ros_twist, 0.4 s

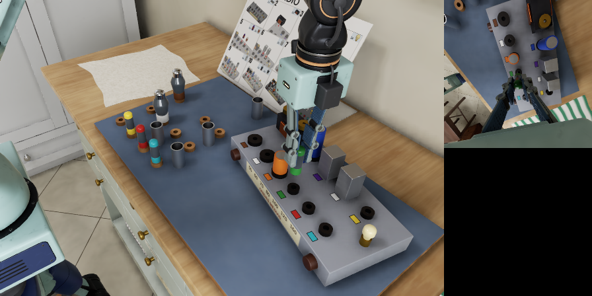R 513 -210 165, 0 1 -100, 98 -21 0, 19. Base. Camera 117 -523 600, 44 61 -66, 81 -59 0

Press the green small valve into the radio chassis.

twist: {linear: {x: 0.000, y: -0.005, z: -0.026}, angular: {x: 0.00, y: 0.00, z: 0.00}}
gripper: {position: 0.001}
cmd_vel: {linear: {x: 0.000, y: 0.000}, angular: {z: 0.000}}
